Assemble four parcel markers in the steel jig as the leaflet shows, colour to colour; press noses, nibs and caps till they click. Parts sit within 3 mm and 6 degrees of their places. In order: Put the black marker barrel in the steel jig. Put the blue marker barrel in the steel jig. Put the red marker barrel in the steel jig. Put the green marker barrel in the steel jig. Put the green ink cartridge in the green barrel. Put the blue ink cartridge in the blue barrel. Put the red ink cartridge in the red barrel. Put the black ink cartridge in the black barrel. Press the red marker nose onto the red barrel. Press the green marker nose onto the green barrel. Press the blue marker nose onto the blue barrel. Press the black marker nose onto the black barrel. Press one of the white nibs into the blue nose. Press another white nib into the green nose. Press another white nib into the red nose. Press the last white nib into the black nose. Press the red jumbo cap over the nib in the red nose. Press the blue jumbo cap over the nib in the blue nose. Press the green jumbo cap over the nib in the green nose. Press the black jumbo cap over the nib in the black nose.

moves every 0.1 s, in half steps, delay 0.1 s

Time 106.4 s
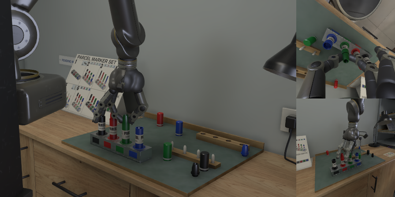C513 R479583541497599514403494523013t500481673i530594677m500517676r470594676e457427492

R499498498t500498500m500501500
R500482500t500498500m500502500
R500464500t500497500m500503500
R503440501t500490501i500515492m500510500r500514493
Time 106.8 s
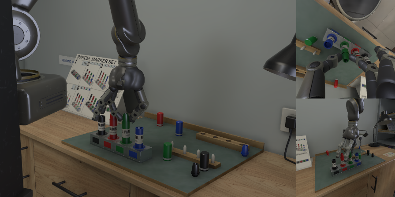C513 R479580541497599514403494523019t500477674i530594677m500520677r470594676e456426491

R511426499497500499500t500489502i500517491m500511501r500517491
R536444500497502499500t500492502i500517490m500508501r500521488
R563476500498502501500i500516489r500518488
R589506500496502502500i500514489r500513490
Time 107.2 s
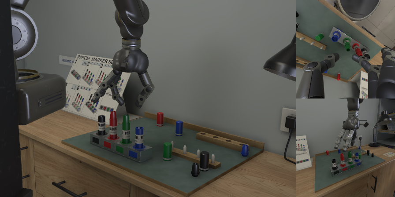C513 R484567541498599513403495523038t500468675i530611667m500530678r470613666e447421484

R603524500496502502500r500508493
R605530499496502502500i500506495e568540524
R602530498496504500500e564544524
R603530500e564546520
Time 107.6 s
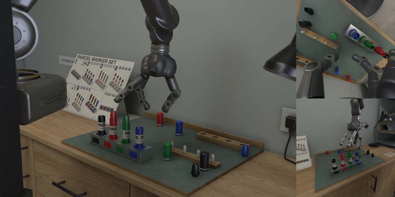C513 R506572541496599510403493525039t500468676i530624657m500530678r470624658e461428487

R605530499497502499500r500501499
R606530496497502499500
R605530499497504499500
R603528500497504499500
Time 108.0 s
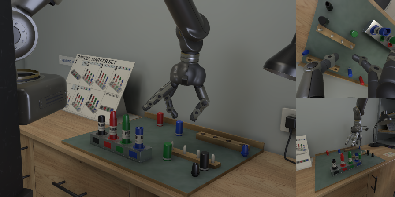C513 R530579540495600507404494527039t500468676i530625657m500530678r470624657e475439491

R605528499497502499500
R605530499497502499500
R605530499497502499500
R605530499496504497500
